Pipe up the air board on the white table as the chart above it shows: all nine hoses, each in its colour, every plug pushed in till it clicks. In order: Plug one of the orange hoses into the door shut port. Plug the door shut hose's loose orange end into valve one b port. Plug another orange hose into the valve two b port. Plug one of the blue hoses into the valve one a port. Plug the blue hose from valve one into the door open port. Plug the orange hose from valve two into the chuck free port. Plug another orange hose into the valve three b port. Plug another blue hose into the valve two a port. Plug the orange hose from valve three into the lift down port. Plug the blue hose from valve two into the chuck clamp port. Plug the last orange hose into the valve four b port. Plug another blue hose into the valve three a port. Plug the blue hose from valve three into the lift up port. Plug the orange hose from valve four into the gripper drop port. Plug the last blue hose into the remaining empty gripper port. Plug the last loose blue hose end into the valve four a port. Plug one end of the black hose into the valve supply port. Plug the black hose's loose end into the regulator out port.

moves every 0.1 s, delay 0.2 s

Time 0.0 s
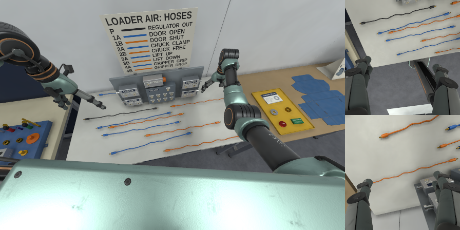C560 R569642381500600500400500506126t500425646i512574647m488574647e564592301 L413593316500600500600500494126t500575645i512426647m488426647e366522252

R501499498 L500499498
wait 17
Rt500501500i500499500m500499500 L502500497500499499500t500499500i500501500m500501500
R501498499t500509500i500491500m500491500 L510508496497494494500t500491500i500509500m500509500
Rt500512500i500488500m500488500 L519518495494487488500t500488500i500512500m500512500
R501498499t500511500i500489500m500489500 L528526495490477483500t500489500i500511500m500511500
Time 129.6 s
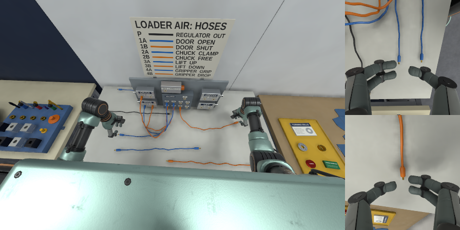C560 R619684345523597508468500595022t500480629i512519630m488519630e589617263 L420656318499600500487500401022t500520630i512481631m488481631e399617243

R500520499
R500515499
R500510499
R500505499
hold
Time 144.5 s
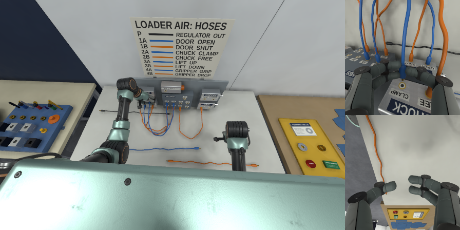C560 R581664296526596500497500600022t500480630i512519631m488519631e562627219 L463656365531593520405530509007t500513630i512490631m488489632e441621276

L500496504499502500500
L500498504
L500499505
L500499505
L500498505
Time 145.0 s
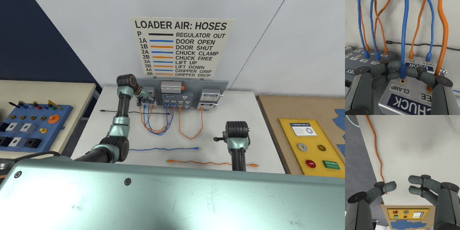C560 R581664296526596500497500600022t500480630i512519631m488519631e562627219 L463656368531593518405529512007t500513630i512490631m488489632e441619279

L501498505
L500498506m500515492
L500498507t500483488i500514491m500516490
L500498509t500481487i500515490m500518489
L500498509t500480486i500516490
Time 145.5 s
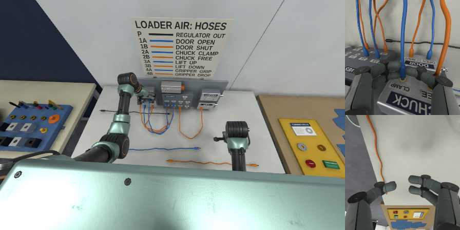C560 R581664297526596501497500600022t500480630i512519631m488519631e562627220 L463655370531594517405529512007t500513630i512490631m488489632e441618283

L500497510
L500497511
L500497513
L500497515
L500497514
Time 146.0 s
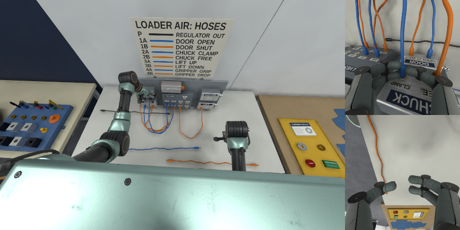C560 R581664297526596501497500600022t500480630i512519631m488519631e562627221 L463655373530594517405529511007t500513630i512490631m488489632e441616286

hold
hold
hold
hold
hold
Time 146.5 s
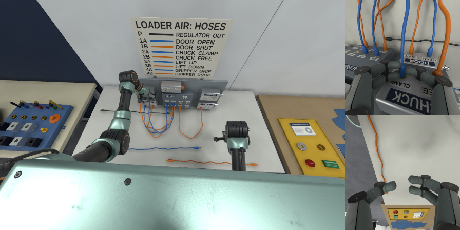C560 R581664297526596501497500600022t500480630i512519631m488519631e562627221 L463655374530594517405529511007t500513630i512490631m488489632e441616287

hold
hold
hold
hold
Lm500519488
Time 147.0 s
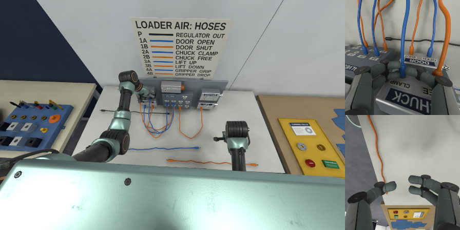C560 R581664297526596501497500600022t500480630i512519631m488519631e562627221 L463655374530594517405529511007t500513630i512490631m488489632e442616287

L500496510t500483488i500514491m500516490
L500496507t500493494i500505495m500506494
L500496505t500504499i500495499m500496498
L500496504t500507500i500492500m500492499
Lt500508500i500491500m500491500
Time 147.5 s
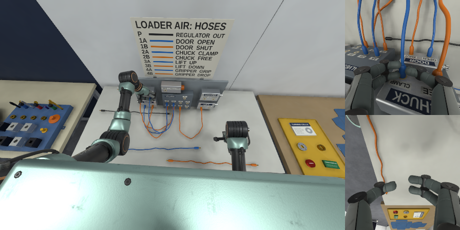C560 R581664297526596501497500600022t500480630i512519631m488519631e562627220 L463655373530594517405529511007t500513630i512489631m488489631e441616286

L500497499m500491501
L497493497t500506501i500497500
L495488493t500504500m500494501
L492484487500497500500t500501500i500501500m500498501
L489483478500493501500t500498500m500502500
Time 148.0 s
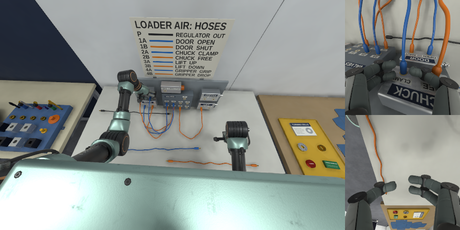C560 R581664297526596500497500600022t500480630i512519631m488519631e562627219 L463653373530593518405529512025t500522630i512480631m488479630e441616285

L485491464500483503500
L482500453500474504500
L480510445499469505500
L479515444499468506500
L479519444498467506500
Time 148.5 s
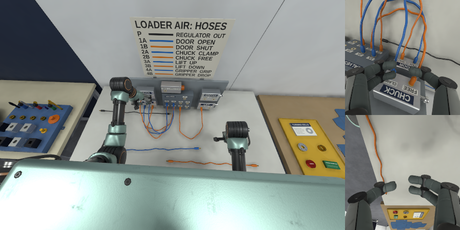C560 R581664296526596500497500600022t500480630i512519631m488519631e562627219 L455649357520594526404525485023t500520630i512481631m488480631e438623271

L479521446498466506500
L479523446497466506500
L479523447496467505500
L479524449496467505500
L480525451495466505500
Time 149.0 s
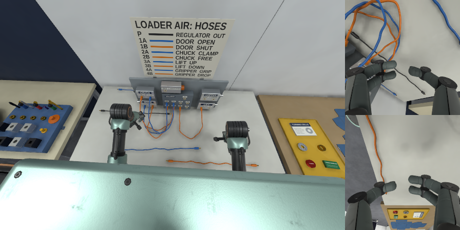C560 R581664297526596500497500600022t500480630i512519631m488519631e562627219 L443660329494596527428514432022t500520630i512481631m488481631e443628240

L480526451495466504500
L481525452495468503500
L482523456495473503500
L485519463496479502500
L490512474498488501500
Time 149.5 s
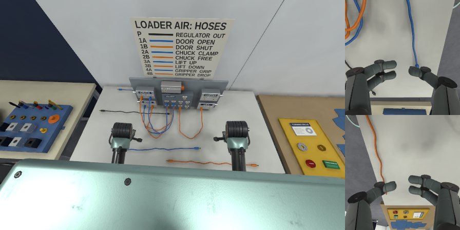C560 R581664297526596500497500600022t500480630i512519631m488519631e562627220 L432673303476597509478504403022t500520630i512481631m488481631e444625220

L494506483499494500500
L497502492
L499500497
hold
hold
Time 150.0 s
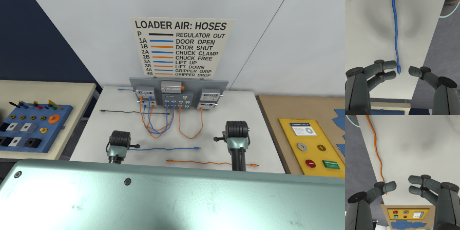C560 R581664297526596501497500600022t500480630i512519631m488519631e562627220 L429678293474597503494501400022t500520630i512481631m488481631e438623212

B500497500
B498489500
B497477500
B495464500
L505497498500500501500 B494453500
B492444500
